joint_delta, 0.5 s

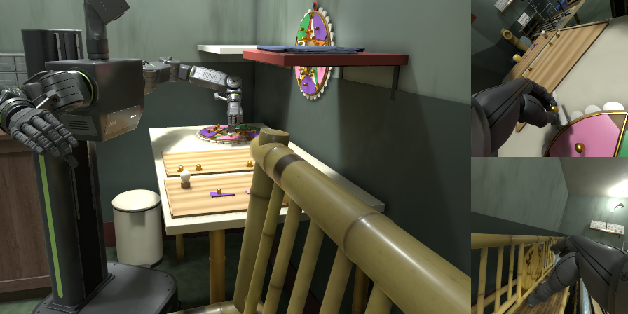R joints 114 125 -96 122 53 -37 61, 390 -576 259, 72 1 -69, 53 -65 54, 81, tips 13 -10 103, 18 89 104, 3 90 105, -11 90 102, -24 88 86. L joints 76 103 -89 96 130 -72 -89, 331 484 65, 1 0 -100, -32 95 0, 5, tips 13 -31 104, 20 -51 105, 6 -46 105, -8 -34 52, -18 -33 47. Torso joints 576. Base. Camera 815 -1084 437, -27 92 -29, 96 29 1

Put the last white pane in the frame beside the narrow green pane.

R498500501500499500502500i500500500m500500500r500500500 L102568694344665399134495t500496499i499503499m500500500r500500500l500500500 B500500500
